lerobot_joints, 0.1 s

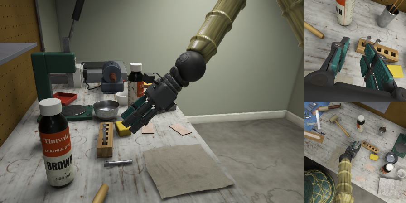R joints 151 21 32 128 51 23 105, 696 -17 135, 65 33 -68, 44 -90 -2, 36. Torso joints 492. Camera 497 531 432, 22 -90 -38, -97 -26 3
{"j1.pos": 150.8, "j2.pos": 20.9, "j3.pos": 32.4, "j4.pos": 128.4, "j5.pos": 51.3, "j6.pos": 23.1, "j7.pos": 105.3, "grip.pos": 32, "t1.pos": 491.6}

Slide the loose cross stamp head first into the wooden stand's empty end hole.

{"j1.pos": 146.8, "j2.pos": 18.9, "j3.pos": 34.1, "j4.pos": 128.1, "j5.pos": 49.7, "j6.pos": 27.3, "j7.pos": 108.5, "grip.pos": 32, "t1.pos": 490.8}
